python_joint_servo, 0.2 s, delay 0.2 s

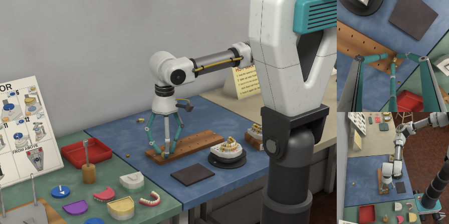R joints 56 21 -88 97 57 -84 -13, 498 16 31, 0 0 -100, -2 100 0, 29, tips 0 -23 200, 17 10 199, -17 10 199. Torso joints 513. Base. Camera -753 878 869, 74 -52 -42, -58 -82 -1
arm.servo_j([0.983, 0.358, -1.542, 1.696, 0.997, -1.466, -0.234])
arm.gripper.move(0.029)
arm.move_thumb(0.000, -0.023, 0.200)
arm.move_index(0.017, 0.010, 0.199)
arm.move_middle(-0.017, 0.010, 0.199)
torso.move(0.513)
base.move(0.000, 0.000, 0.000)

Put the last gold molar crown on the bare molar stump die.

arm.servo_j([0.988, 0.361, -1.538, 1.708, 1.000, -1.474, -0.229])
arm.gripper.move(0.027)
arm.move_thumb(0.000, -0.019, 0.199)
